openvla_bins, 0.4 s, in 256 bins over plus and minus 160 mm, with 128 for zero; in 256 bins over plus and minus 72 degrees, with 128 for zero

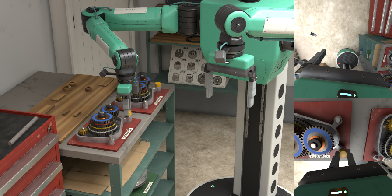R -74 48 1855, 2 91 40, 17 -40 90, 24. L 219 -2 1306, 3 91 40, -81 -21 55, 110. Base. Camera 836, -3 -92 -40

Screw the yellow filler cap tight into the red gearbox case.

128 128 128 130 201 160 0 128 128 128 128 128 128 255 128 128 128
